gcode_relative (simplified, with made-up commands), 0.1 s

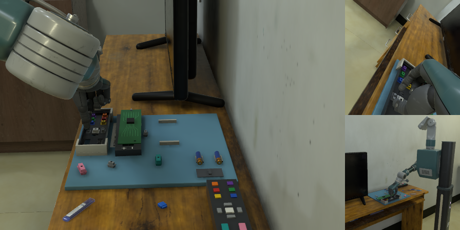R 382 29 50, 3 5 -100, 27 96 5, 8, tips 15 30 124, 16 63 125, 6 44 72, -10 41 64, -21 39 58. Base. Camera 253 -1047 516, 27 88 -39, 95 -30 -1

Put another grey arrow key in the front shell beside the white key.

G91 G1 X14.1 Y-4.6 Z7.1 A0.0 B0.0 C-0.5 S8.6
